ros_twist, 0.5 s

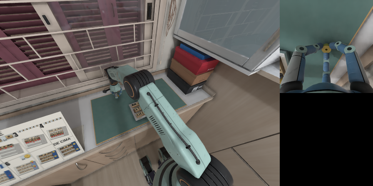R 618 151 41, 0 1 -100, 97 -24 0, 20, tips 0 -18 145, 16 8 145, -16 9 146. Base. Camera 50 179 685, 60 -26 -75, -40 -92 0

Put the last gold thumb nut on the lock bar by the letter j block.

twist: {linear: {x: -0.122, y: -0.118, z: 0.081}, angular: {x: -0.01, y: -0.01, z: 1.32}}
gripper: {position: 0.006}
thumb: {thumb_x: 0.000, thumb_y: 0.000, thumb_z: 0.001}
index: {index_x: -0.002, index_y: -0.001, index_z: 0.000}
middle: {middle_x: 0.002, middle_y: -0.003, middle_z: 0.000}
cmd_vel: {linear: {x: 0.000, y: 0.000}, angular: {z: 0.000}}
